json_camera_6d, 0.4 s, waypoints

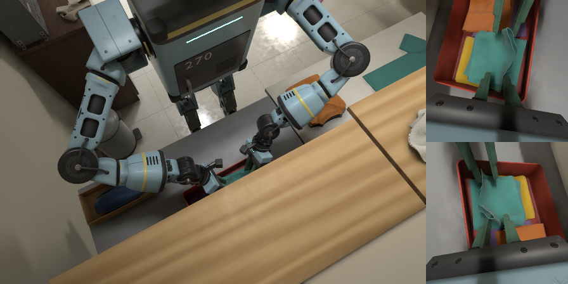R 47 162 991, 65 33 68, 41 60 -69, 26. L 141 114 1010, -22 79 57, -40 -61 69, 26. Base. Camera 1045, -6 -37 -93
{"right": {"position": [0.047, 0.162, 0.991], "rotation": [0.636, -0.728, -0.256, 0.410, 0.599, -0.688], "gripper": 0.026}, "left": {"position": [0.141, 0.114, 1.010], "rotation": [-0.890, 0.076, -0.449, -0.399, -0.606, 0.688], "gripper": 0.026}, "base": [0.000, 0.000, 0.000]}

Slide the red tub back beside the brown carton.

{"right": {"position": [-0.002, 0.114, 0.922], "rotation": [0.636, -0.728, -0.255, 0.410, 0.600, -0.687], "gripper": 0.026}, "left": {"position": [0.145, 0.038, 0.949], "rotation": [-0.890, 0.076, -0.450, -0.399, -0.607, 0.687], "gripper": 0.026}, "base": [0.000, 0.000, 0.000]}
